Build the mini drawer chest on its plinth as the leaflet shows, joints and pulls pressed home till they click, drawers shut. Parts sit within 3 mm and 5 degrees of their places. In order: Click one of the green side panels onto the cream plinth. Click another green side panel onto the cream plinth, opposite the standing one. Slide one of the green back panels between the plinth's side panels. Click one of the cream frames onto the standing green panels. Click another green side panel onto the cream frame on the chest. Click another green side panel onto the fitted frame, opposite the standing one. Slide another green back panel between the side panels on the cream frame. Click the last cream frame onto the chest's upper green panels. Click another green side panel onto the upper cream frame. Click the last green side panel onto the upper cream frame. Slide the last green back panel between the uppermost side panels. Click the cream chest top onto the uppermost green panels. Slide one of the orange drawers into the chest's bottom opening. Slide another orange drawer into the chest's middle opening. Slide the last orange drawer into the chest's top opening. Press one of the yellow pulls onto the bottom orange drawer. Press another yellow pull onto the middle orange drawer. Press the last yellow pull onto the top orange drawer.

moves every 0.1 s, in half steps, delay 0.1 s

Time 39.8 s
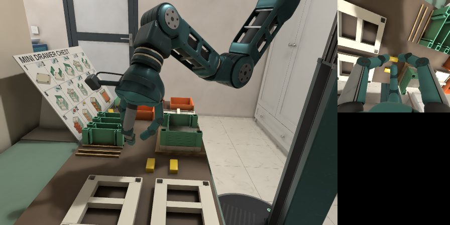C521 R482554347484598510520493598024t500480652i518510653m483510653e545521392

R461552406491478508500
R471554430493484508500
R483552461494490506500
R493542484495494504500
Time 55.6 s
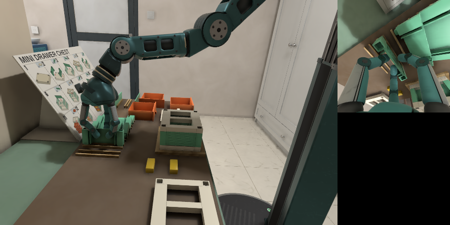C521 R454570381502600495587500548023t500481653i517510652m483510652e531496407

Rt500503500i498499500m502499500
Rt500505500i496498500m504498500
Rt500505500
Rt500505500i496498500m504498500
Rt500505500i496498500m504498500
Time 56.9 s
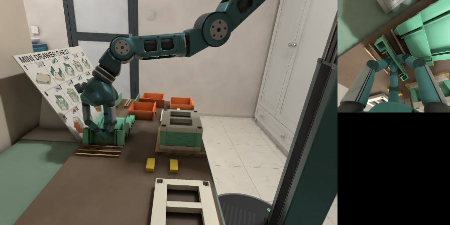C521 R454570381502600495587500548004t500493654i513508653m492504653e531496407

Rt500528480i468482474m530483472
R500496500
R499478502m529483474
R501458503
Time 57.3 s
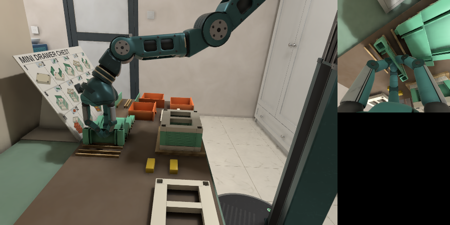C521 R454570381503600495587500548000t500495653i510506652m494503651e531496407

R510442506
R525436512500500500500i471483476
R544434520
R560438528502500501500
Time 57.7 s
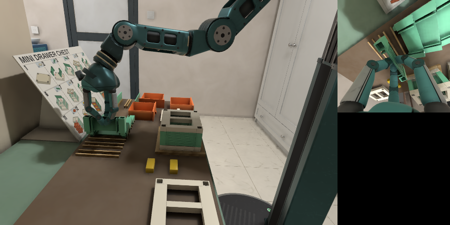C521 R456558382502600495587501548000t500495653i510506651m494503651e535500409

R576444537
R589450542503500499500
R599466548504500498500
R611480552504500498500
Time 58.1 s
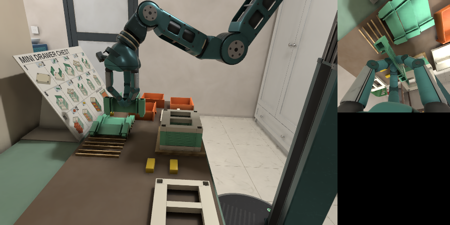C521 R469547388500600496588502548000t500495653i510506651m494503651e548510413

R614492554503500499500
R614498554503500499500
R613502553504500498500
R603504550504500498500
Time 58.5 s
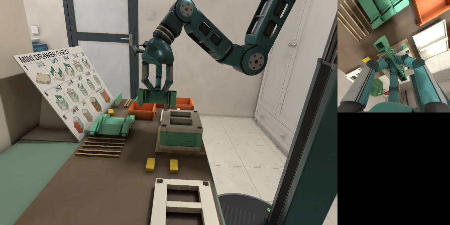C521 R495543400499600498588501548000t500495653i510506651m494503651e568518418

R574516536
R544528520
R517524507
R503510502
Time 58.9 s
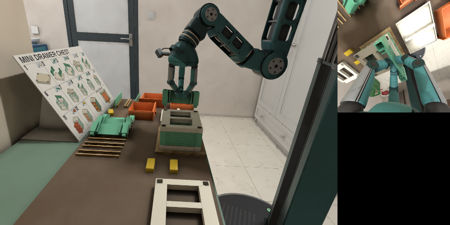C521 R512546408500600499588500548000t500495653i510506651m494503651e585520421

hold
hold
hold
hold
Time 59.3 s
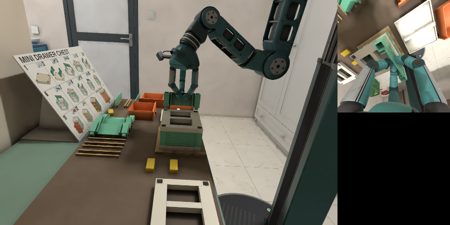C521 R512547408500600500588500548000t500495653i510506651m494503651e586520421

hold
R498506499502498501500
R498512499
R498516499502498501500
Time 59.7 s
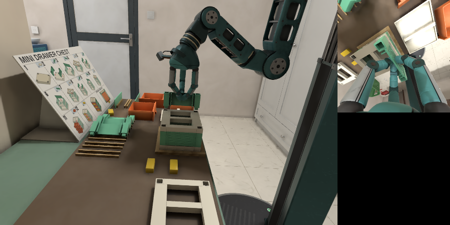C521 R512547408500600500588500548000t500495653i510506651m494503651e586520421

R500516500
R500518500
R500518500
R500518500
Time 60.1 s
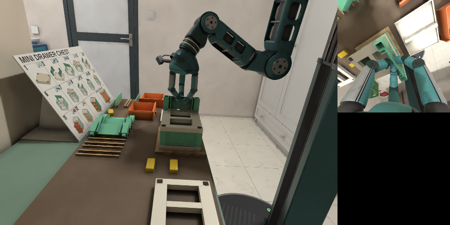C521 R512551408500600501587500549000t500495653i510506651m494503651e588520421

R502522501
R500522500
R500520500t500526482
R500512500
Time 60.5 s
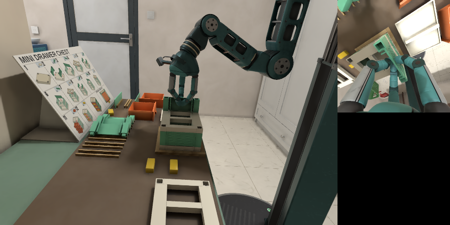C521 R512552408498600501587501549000t500495652i510506650m494503651e588520421

R500504500
R500496500
R500492500
R502492501
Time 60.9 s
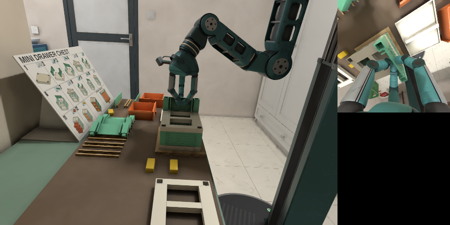C521 R512552408499600501587500549000t500495652i510506651m494503651e588520421

R502494501
hold
hold
R500502500
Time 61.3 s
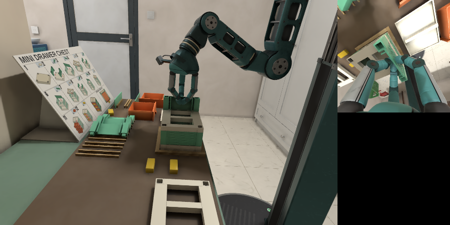C521 R512551408500600501587500549000t500495652i510506651m494503651e588520421

R500506500
R500506500
hold
hold
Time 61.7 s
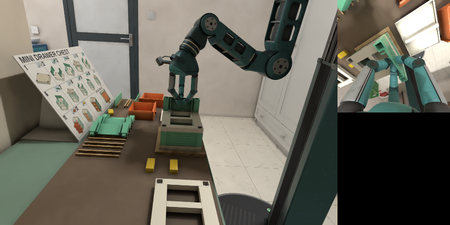C521 R512552408500600501587500549000t500495652i510506651m494503651e588520421

Rt500514492i484491490m516491489
Rt500499500i499500500m501500500
Ri501500500m499500500
Rt500499500i501500500m499501500
Rt500499499i501500499m499501499
Rt500498499i501501499m498501499
Rt500488499i508504500m493504500
Rt500486500i510506501m492505501
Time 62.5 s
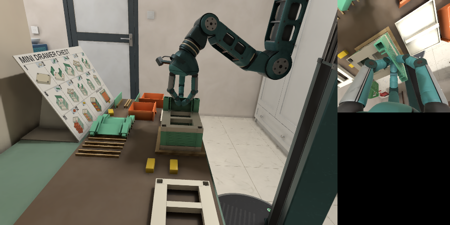C521 R512552407500600501587500549006t500491652i513508651m492505652e588520421

Rt500491500i507504501
Ri502501501
R500488500t500501500i498499500
R499464502500498500500i497498500
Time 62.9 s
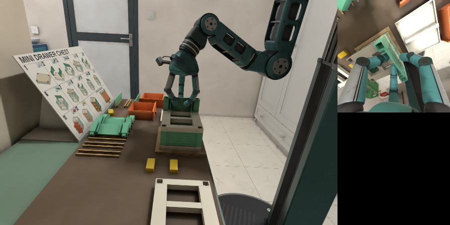C521 R512552408500600501587500549026t500479652i521512652m484509652e588520421

R486450501506482501500i496498500
R461450500515452506500
R438464504525424509500
R426482508531410511500
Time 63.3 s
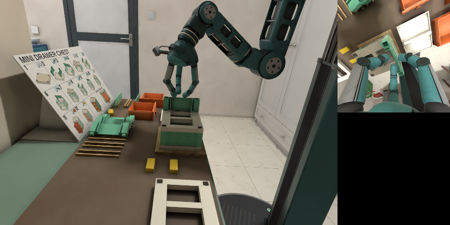C521 R509543408497600506578499562023t500480652i518510652m483510653e580520421

R424498512537406512500
R426510513541404512500
R429520508541404512500
R432526502541404512500
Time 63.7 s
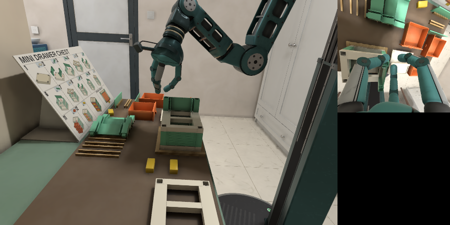C521 R492542411479595524523481595022t500480652i517510652m483510653e565517419

R437530494541404509500
R441532487540404507500
R445530475538402506500
R452528468536400505500
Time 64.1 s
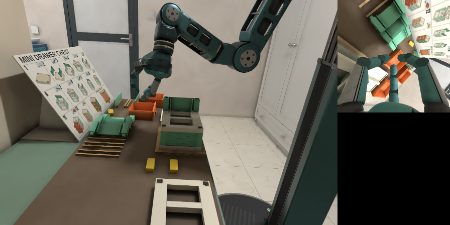C521 R478548410454584528461453579022t500480652i517510652m483510653e558515417

R457526462533400503500
R461524459533400498500
R466522460534400497500
R469522462535400495500
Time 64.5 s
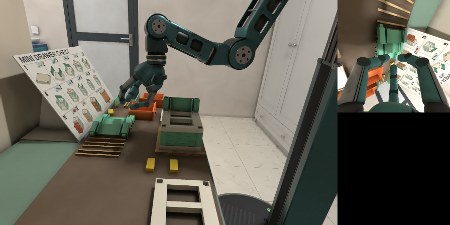C521 R469553404440579512426439529022t500480652i517510652m483510653e553512414

R473520471537402491500
R473516478541404489500
R475514488545406486500
R473510498547408483500
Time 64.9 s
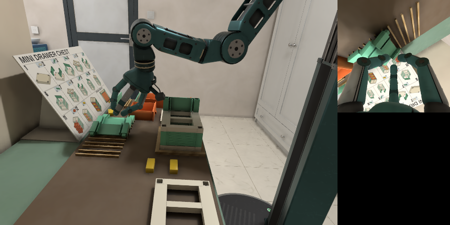C521 R462558396446583488431448449022t500480652i517510652m483510653e544507410

R472504512550412480500
R474500522552416477500
R479504525546432480500
R486512520534454485500
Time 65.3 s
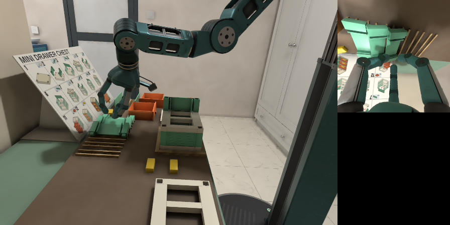C521 R457560398467594491476483404022t500480652i517510652m483510653e534499405

R495516513518476492500
R499508506506490497500
hold
R500500500
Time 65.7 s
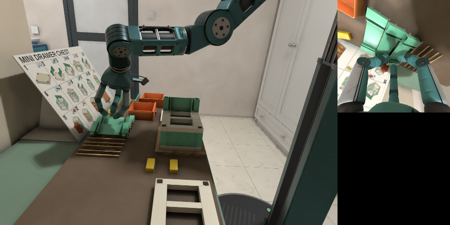C521 R455562401476597500498500400022t500480652i517510652m483510653e530495403

hold
hold
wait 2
R499482506494500494500t500494500i505503500m494503500
R498464515487498486500t500489500i510506500m490506500
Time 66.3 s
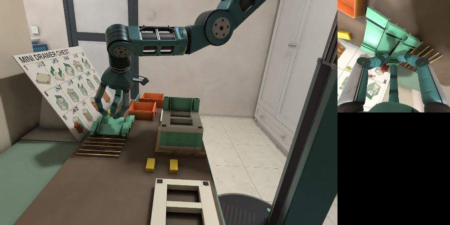C521 R455562401476597500498500400022t500480652i517510652m483510653e531495403

R496448523477498475500t500485500i514508500m486508500
R494444527470498469500t500483500i516509500m484509500
R493446524474498473500t500483500i516509500m484509500
R497460517483496481500t500483500i516509500m484509500
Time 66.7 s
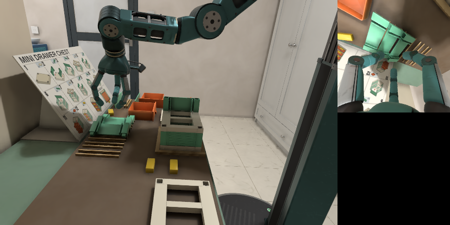C521 R455552405491598485498485401054t500464652i530518652m470518653e524490409

R499478509492498491500t500483500i516509500m484509500
R501492503t500483500i516509500m484509500
Rt500483500i516509500m484509500
Rt500484500i516509500m484509500
